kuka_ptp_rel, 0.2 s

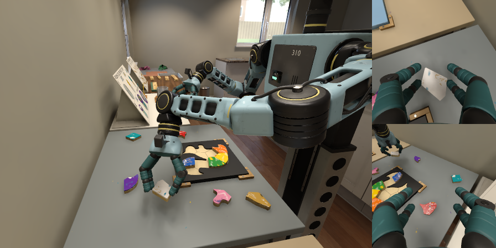R joints -15 34 21 134 68 -72 65, 448 -246 160, 63 53 -57, 64 -76 0, 79, tips 19 -48 131, 19 48 131, -19 48 131, -19 -48 131. L joints 75 23 -88 77 -131 102 32, 569 205 73, 20 53 -83, 93 -36 0, 48, tips 19 32 131, 19 -32 131, -19 -33 131, -19 33 131. Torso joints 728. Base. Camera 579 593 422, -17 -90 -41, -98 18 1

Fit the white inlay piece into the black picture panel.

R: PTP_REL {A1 0.03, A2 0.01, A3 -0.03, A4 -0.05, A5 0.00, A6 0.01, A7 -0.01}
R: GRIP(79.9)
L: PTP_REL {A1 0.65, A2 4.12, A3 -2.00, A4 10.23, A5 -1.66, A6 -3.77, A7 -6.45}
L: GRIP(48.2)
